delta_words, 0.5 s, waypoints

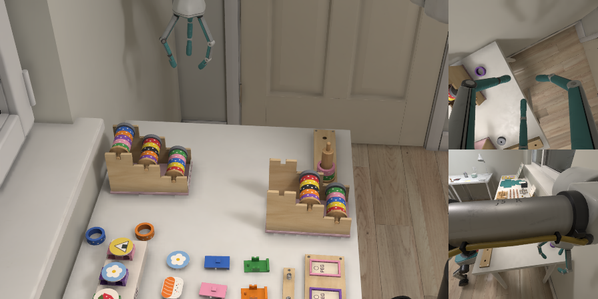R -117 945 1503, -8 100 2, 88 6 48, 65, tips 0 -39 199, 34 20 199, -34 20 199. Base. Camera 1115, -1 64 77, 100 2 0

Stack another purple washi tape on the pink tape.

R left 4 away 4 tipaway 1 open 1t500500500i500500500m500500500 B500500500
